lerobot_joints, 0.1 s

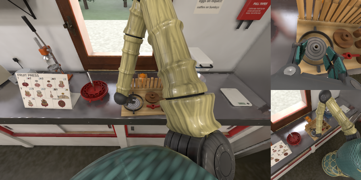R joints 133 21 7 138 53 57 -11, 547 -363 117, 35 -52 -78, -83 -56 0, 62. Torso joints 772. Base. Head -40 45. Camera 112 -54 752, 54 -45 -71, -64 -77 0
{"j1.pos": 132.6, "j2.pos": 20.8, "j3.pos": 7.0, "j4.pos": 138.4, "j5.pos": 53.3, "j6.pos": 57.2, "j7.pos": -10.8, "grip.pos": 55, "t1.pos": 771.5, "forward.pos": 0.0, "left.pos": 0.0, "turn_left.pos": 0.0, "pan.pos": -40.0, "tilt.pos": 45.0}

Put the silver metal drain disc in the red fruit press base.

{"j1.pos": 129.5, "j2.pos": 21.7, "j3.pos": 5.6, "j4.pos": 136.5, "j5.pos": 50.7, "j6.pos": 58.8, "j7.pos": -8.8, "grip.pos": 55, "t1.pos": 771.7, "forward.pos": 0.0, "left.pos": 0.0, "turn_left.pos": 0.0, "pan.pos": -39.9, "tilt.pos": 45.0}
